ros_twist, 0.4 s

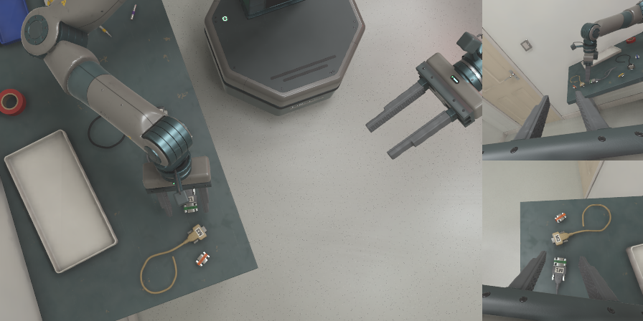R 569 -504 57, 40 -9 -91, -23 -97 0, 70. L 591 -110 278, 26 -91 -31, -92 -14 -38, 56. Camera 667 -414 1161, -14 5 -99, 34 94 0

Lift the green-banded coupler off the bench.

right_twist: {linear: {x: 0.009, y: 0.006, z: -0.052}, angular: {x: 0.00, y: 0.00, z: 0.07}}
right_gripper: {position: 0.052}
left_twist: {linear: {x: 0.000, y: 0.000, z: 0.000}, angular: {x: 0.00, y: 0.00, z: 0.00}}
left_gripper: {position: 0.056}
